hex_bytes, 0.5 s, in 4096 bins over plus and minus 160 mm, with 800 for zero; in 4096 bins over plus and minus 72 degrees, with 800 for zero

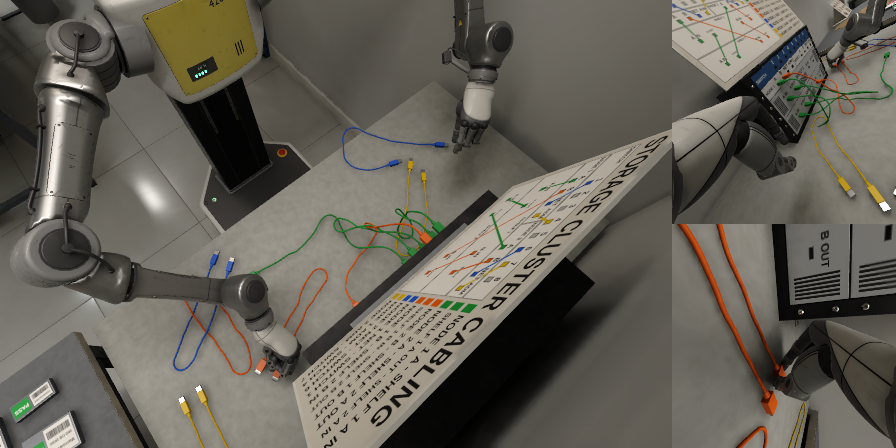R -149 927 -5, -24 74 -63, 93 -1 -36, 3, tips 17 38 133, 17 66 135, 6 47 76, -11 44 68. L 299 749 526, -7 97 -24, 11 25 96, 11, tips 15 -31 134, 16 -70 135, 7 -47 80, -11 -43 71. Base. Camera 941, -1 93 38, 100 1 0

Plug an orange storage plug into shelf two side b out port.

736800724800800800FFF7F074B85A7DE8AC85C8028037D080080D7D08047FF7FE800800800E33800800800800800800800800800800800800800800800
